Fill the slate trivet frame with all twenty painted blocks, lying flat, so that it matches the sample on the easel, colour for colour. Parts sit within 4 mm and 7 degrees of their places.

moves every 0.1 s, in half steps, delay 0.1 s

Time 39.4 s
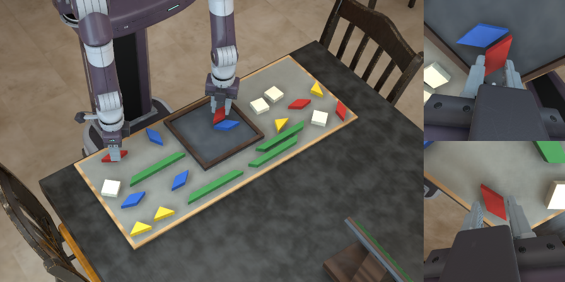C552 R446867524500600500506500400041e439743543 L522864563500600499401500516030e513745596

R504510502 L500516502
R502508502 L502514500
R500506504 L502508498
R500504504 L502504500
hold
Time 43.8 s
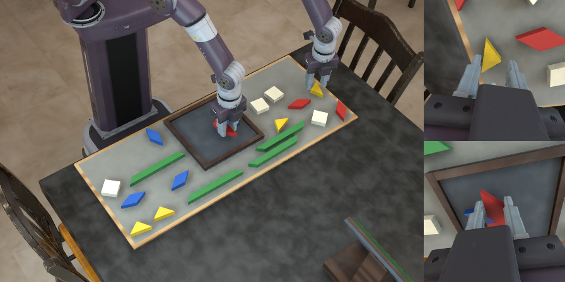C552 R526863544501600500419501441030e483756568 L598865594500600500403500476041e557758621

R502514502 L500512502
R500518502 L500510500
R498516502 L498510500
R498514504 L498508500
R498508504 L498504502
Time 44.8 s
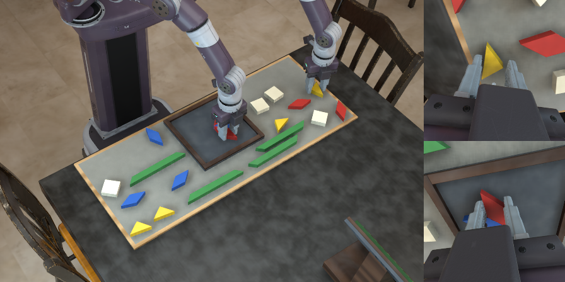C552 R527869545501600500419501441035e484761568 L599870594500600500403500475030e558762620

R496498500
R496496500 L496496500
R498486500 L496486500
R496476502 L498474500
R488470501500502500503 L494464499500498500500
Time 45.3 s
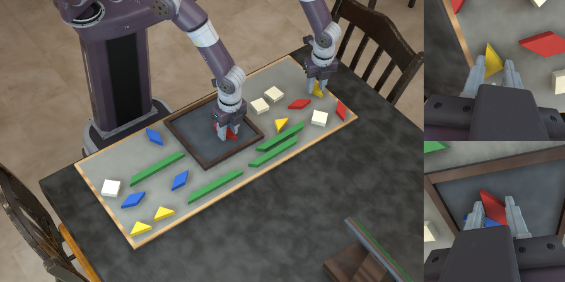C552 R527868545501600500419501441034e484760568 L599869594501600500403500476030e558761620

R478472500500504500505 L484462497
R462482499500506500500 L461460485500494500500
R448494498500506500500 L434462470500490502500
R430498496502508500500 L409474458500486502500
R418498495502510500500 L392490451500484502500
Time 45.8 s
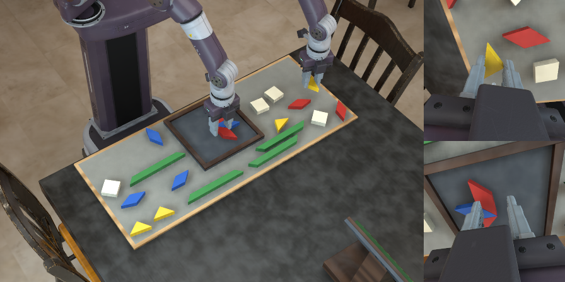C552 R521863545501600500418501443039e480752568 L594861592501600500404501472030e553751619

R414498495500512502500 L384498448500484502500
R412500497500512502503 L384498448500484502500
R412500497500512502500 L386498448500482502500
R414498497500512502500 L384498448500482502500
R414498497500512502500 L384498448500484502500
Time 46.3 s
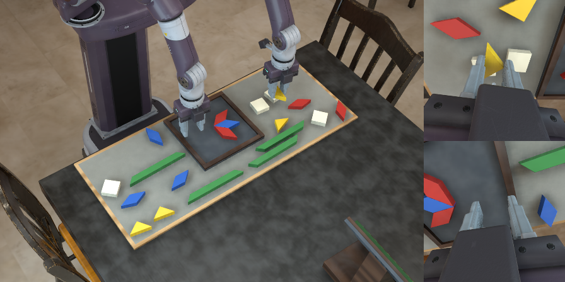C552 R498863543501600500412501453042e471744563 L563859577501600500410500457030e537745608

R414500497500512500500 L388500448500484502500
R422502497500510500500 L396502453500484502500
R432504496500508502500 L409504458498486502500
R450506498500508502500 L432506468498490502500
R466508501 L454510478498494502500
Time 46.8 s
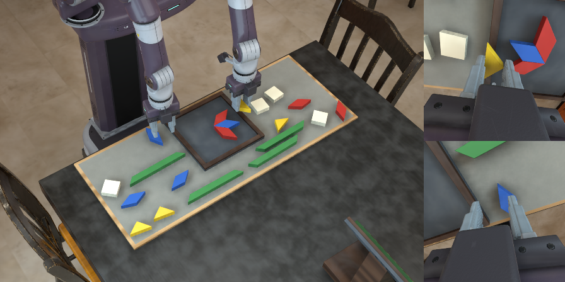C552 R477864542501600500408501462042e461740558 L535859564500600500417500444030e520744599

R480512502 L473512490500496500500
R490512501 L486512497500498500500
hold
hold
R500498502
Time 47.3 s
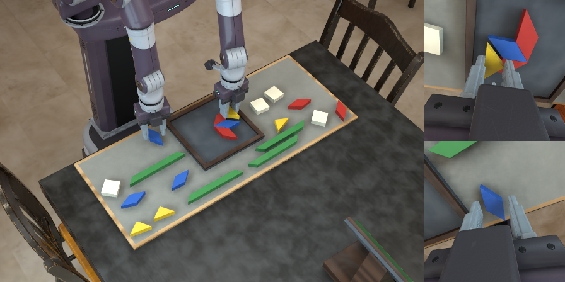C552 R472866541500600500407500464042e459742556 L529862560500600500419500442030e516746597

hold
R500498502500502500500
hold
L502500502
hold
hold
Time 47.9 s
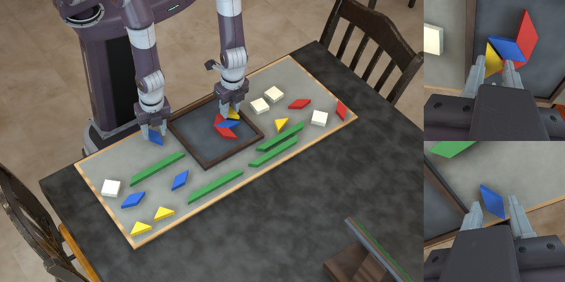C552 R472866541500600500407500464042e459742556 L529862560500600500419500442030e516746597

hold
R502504500 L504500502
R504508500 L506500501
R504508500500498500500 L504504500
R502508500 L502506500
R500510502 L500510502
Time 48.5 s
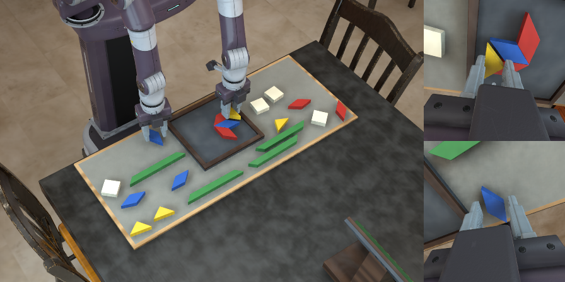C552 R473868541500600500407500464042e460743555 L530863560500600500419500442030e517747596

R498508502 L500512502
R498506502 L498512502
R500506502 L498508502
R500504502 L496504500
R500502502
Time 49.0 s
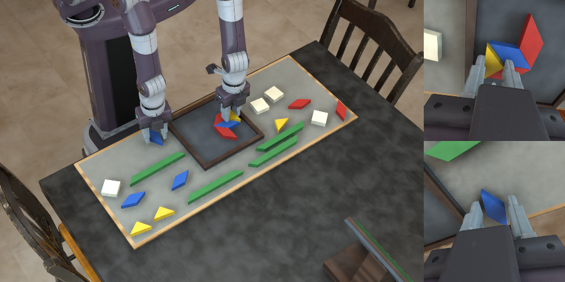C552 R473870541500600500407500464042e461745555 L530866560500600500419500442030e517750595

L498500500
R500500502
L500500502
R500498502500500500481 L500500502500500500510
L500500502500500500504
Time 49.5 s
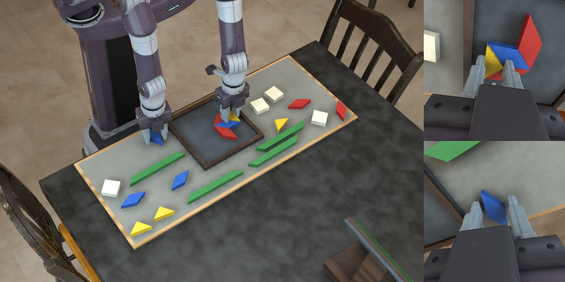C552 R473871541500600500407500464042e461746554 L529867560500600500419500442030e517750595

hold
hold
L500496502
R498488502498500500504 L500486502
R500474502 L500476502500500500507
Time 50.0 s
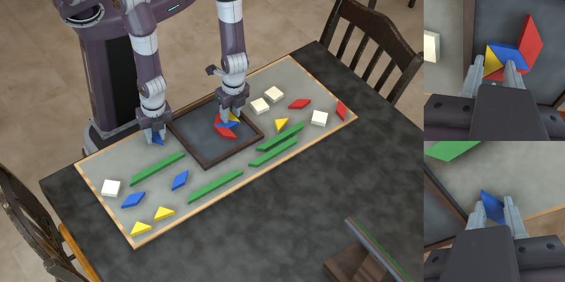C552 R473871541500600500407500464030e461746554 L529867560500600500419500442034e517750595

R504466502500502500500 L504474504
R512462501500504500500 L511480511500502500507
R534462499500512500500 L523488516
R560466497500520500500 L532496523500504500506
R587478495500528500500 L544500530500506500500
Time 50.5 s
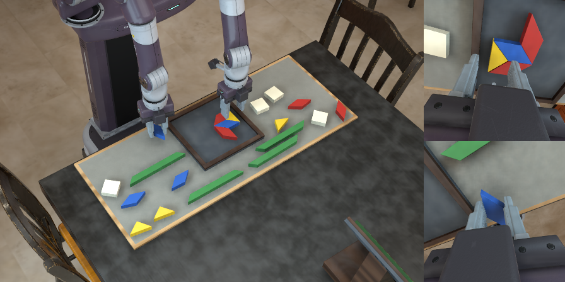C552 R476863541501600499405500468030e460739558 L532862561500600500418500442048e519746597

R601490496500534500500 L549498536500508500500
R609496495500536500500 L553498539500506500500
R607498495500536498500 L553498539500506498500
R597500496500532496500 L547502534502506498500
R583504497500528496500 L540504529502506498500
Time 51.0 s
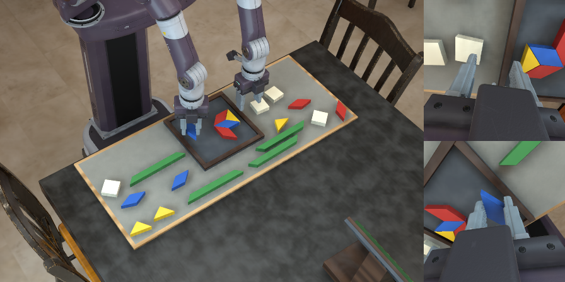C552 R502860540499600500400499497030e472744563 L545862570500600499415499447054e527745603

R562506497498522498500 L530506523500504498500
R544510498498516498500 L521508516500504500500
R524512500500508498500 L509510509
R508512499 L504510504
R500506500
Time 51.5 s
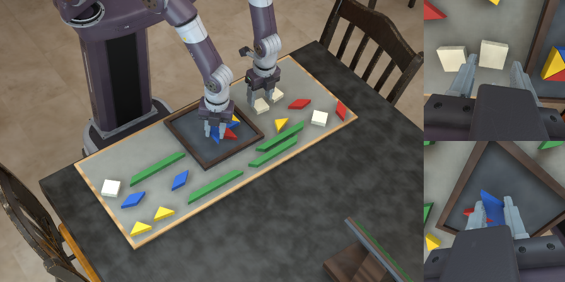C552 R518862539500600500401500515030e479753565 L553865576499600500413499451054e533747605

hold
L498498502
hold
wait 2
L498498500
L496498500
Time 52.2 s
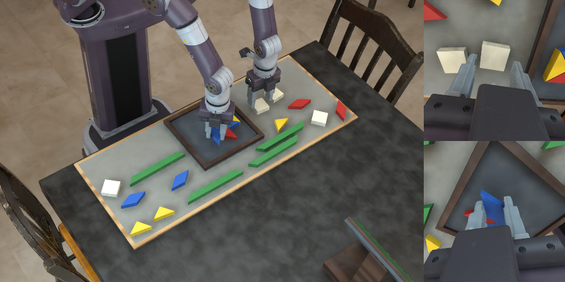C552 R518863539500600500401500515030e479754565 L553865576500600500413500451054e533747605

hold
hold
hold
R502504500500500502500 L500504500
R504510500 L502510500
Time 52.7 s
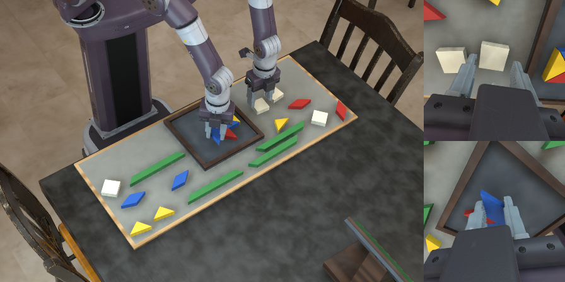C552 R518863539500600500401500515030e479754565 L553865576500600500413500451054e533747605

R502516500500500502500 L502512500
R500518500 L500512500
R498516502 L498510502
R498512504 L498508502
R498508504 L498506500
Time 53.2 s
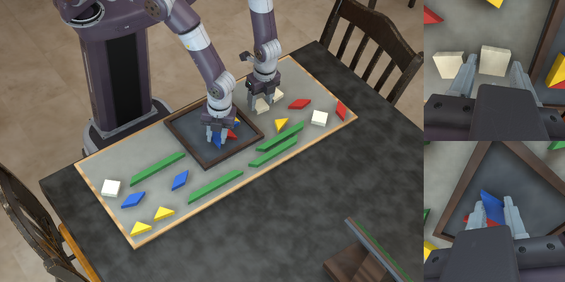C552 R519868539498600500401499515030e480758564 L553869576500600500413500451054e534750604

R498504506e502508498 Le505502492
L498500502
R500500502 L500500502
hold
hold
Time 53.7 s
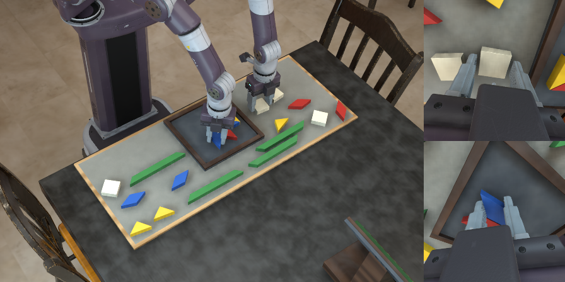C552 R519869540499600500401499515030e481759564 L553870576500600500413500451054e534751603

R498498500500500500510 L498498500500498498482
R498498500500500500504
L498498502500500500500
L498498502
R498496502 L498496502
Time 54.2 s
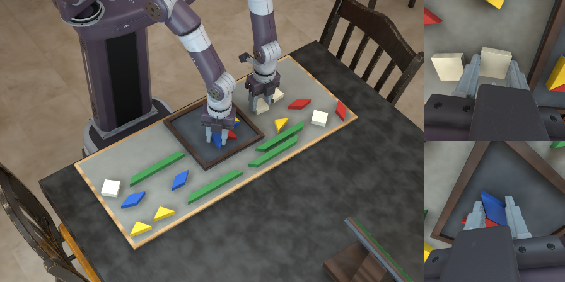C552 R519869539499600500401499515034e481759564 L553870576500600500413500450043e534751603

R498486502 L498486500
R496476500 L498474500500500500504
R493470493500500500503 L496466498
R483470485500502500505 L493462493
R472480470 L486462479500498500500
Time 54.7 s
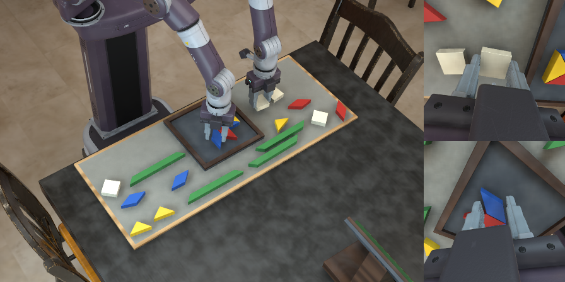C552 R518865539499600500401499515037e480756565 L553866575500600500413500450043e533748604

R462492455 L475464464500496500500
R449498440500502500500 L466478449500494500500
R440498429500504498500 L459490440500492500500
R436498426 L457498436500492500500
R438498427498502500503 L457498434498494500500
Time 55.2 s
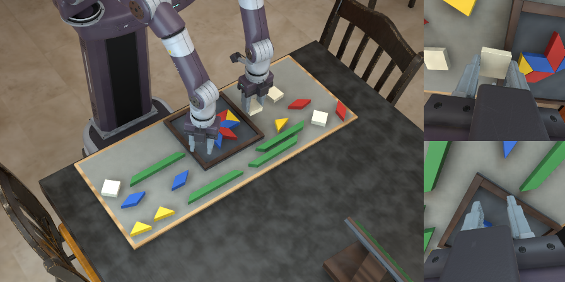C552 R506863523500600500402500517039e473754556 L545859563500600501416501446043e527745600

R443500433498502500500 L461502441498494500500
R451504442500504500500 L468504451
R461508459 L475506464498496502500
R474508472 L482508474
R485510485 L491510487
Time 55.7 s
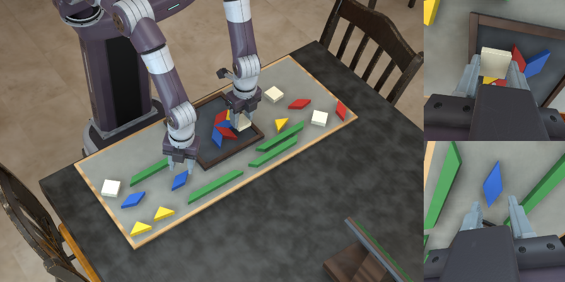C552 R494864508500600501402500519042e464757547 L537860549500600500419500442043e520751594

R495510494498500500500 L496510496
L498506502
hold
hold
L500498502
hold
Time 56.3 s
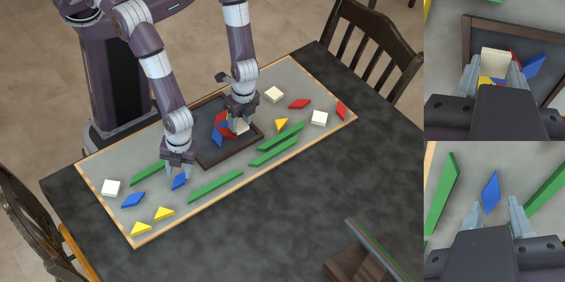C552 R492866506500600500402500519042e463759545 L536862548500600500419500442043e520753592

hold
R500498504
R502498504 L502498502
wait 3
R502504502 L500504502500498500500
R504510502 L502508502
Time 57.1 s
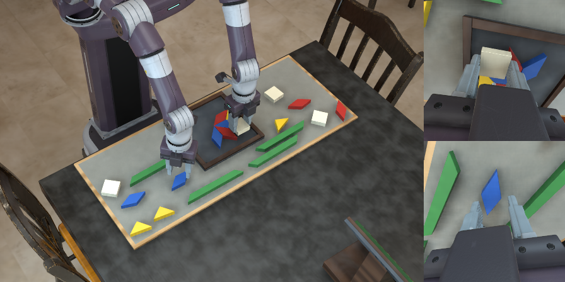C552 R493866507500600500402500519042e463759545 L536862548500600500419500442043e520753592

R504512500 L502512502
R502510500 L502514502
R500510502 L498512502
R500510502500502500500 L496508502
R500506502 L494504501
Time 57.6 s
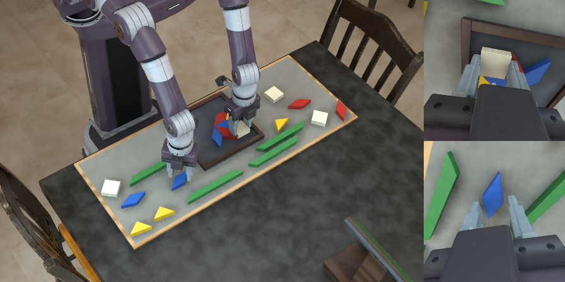C552 R493870506500600500402500520042e464762545 L537866548500600500419500441043e520756592

R500502502
R500500502 L496500502
R500500502498500500481 L498500502500500500510
L500500502500500500504
hold
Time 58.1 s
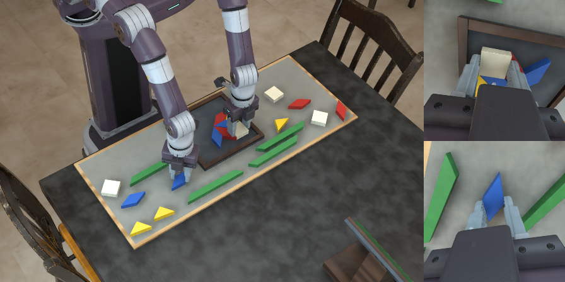C552 R494871506500600500402500520030e464763545 L536867548500600500419500441053e520757591

hold
R500496502 L498496502
R500486502500500500504 L498486502
R500474502 L502476504
R499466506500498500500 L513472507500500500497
R501462514500494500500 L527474510500502498496
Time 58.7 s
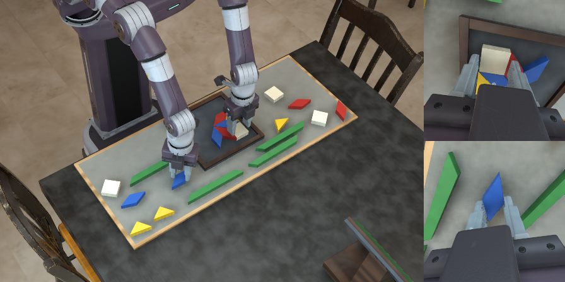C552 R494869506500600499402500520030e464761545 L536865548500600500419500441047e520755592

R509460531500486500500 L551482518498502498500
R518464554502480500500 L574492526496504498500
R524478574502472500500 L597498534496504498500
R529490589500464500500 L615500540496506498500
R530498595500462500500 L623500542496506496497
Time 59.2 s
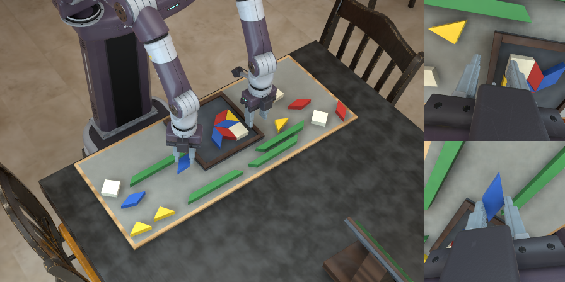C552 R496860514501600499400501509030e466750552 L549861552501600498418500443043e529753596

R530500595500462500500 L625498543494506496500
R528500595502462500500 L625496543495506494500
R528498595502460500500 L623498542497506494500
R528498597502460500500 L623498542497504494500
R528500595500462500500 L623498540496504496500
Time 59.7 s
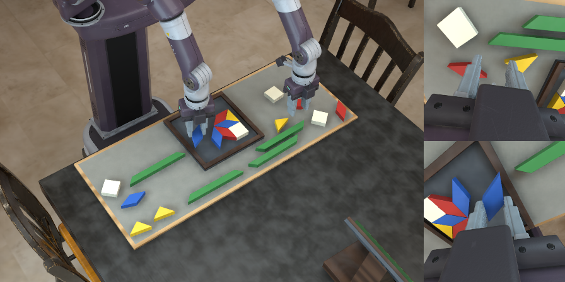C552 R504860541501600499404500471030e473744565 L584861565504600494414500448040e546758606

R525502586500466500500 L611500537496506496500
R522504574502470500500 L596504532497506494500
R517506556502478500500 L572506524
R511510539502484500500 L551508516498502496500
R504512520502490498500 L527510508
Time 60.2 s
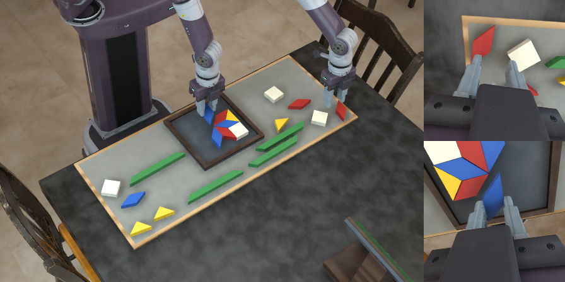C552 R511861562500600499417499445030e479743577 L612862574506599491412501452040e559771615

R499512508 L510510503498500498500
R498506504
hold
L498498502
L498498502
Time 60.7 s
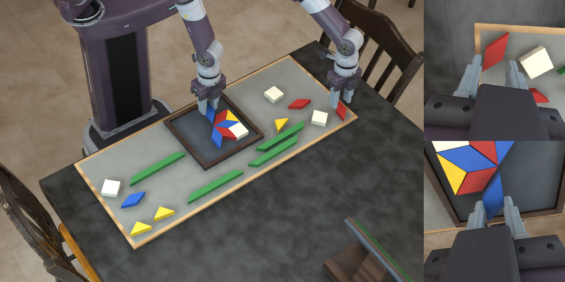C552 R511863565501600500419501441030e480745578 L616865575507599490412501452040e560776616

hold
hold
R496500500 L494496499
R496500498
L494496499
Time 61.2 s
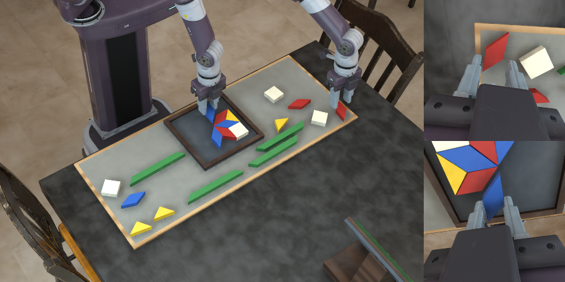C552 R511863565501600500419501441030e480745578 L616865575507599490412501452040e560776616

hold
hold
hold
R498500500 L500502502
R498504500 L500510504
R498512500 L500514504500502500500
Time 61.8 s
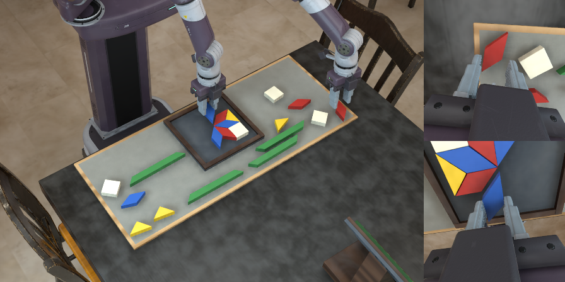C552 R511864564501600500419501441030e480745578 L616865575507599490412501452040e560777616

R498518500 L500512502
R498518500 L498510500
R500514500 L498508500
R502506500 L496506500
R502502500 L496502502
